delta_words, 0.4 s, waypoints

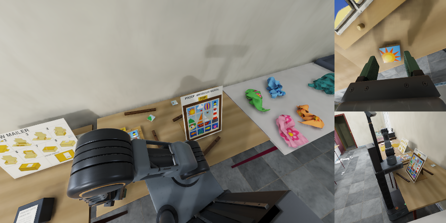R -258 716 11, 0 100 0, 100 0 2, 62. Base. Camera 753, 0 80 60, 100 0 0

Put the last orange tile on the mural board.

R right 1 down 20 tipaway 0 close 19 B500500500
